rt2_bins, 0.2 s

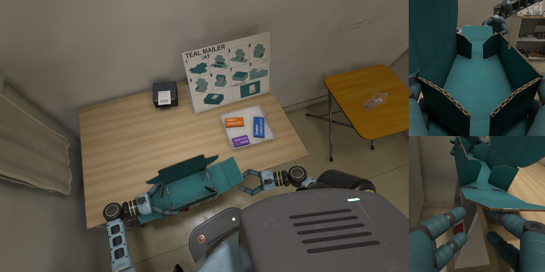R 247 -153 825, 43 83 -36, 90 -34 28, 26, tips 19 -21 131, 19 21 131, -19 21 131, -19 -21 131. L 348 138 832, -14 -97 -21, -99 14 0, 112, tips 19 76 126, 19 -71 129, -19 -67 129, -19 72 127. Base. Camera 152 75 1701, 38 -20 -90, -48 -87 -1

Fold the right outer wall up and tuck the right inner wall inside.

0 135 130 134 102 84 166 195 128 128 128 128 128 128 128 128 128 128 128 128 128 128 128 128 128 128 0 128 128 128 128 128 128 128 128 128 128 128 128 128 128 128
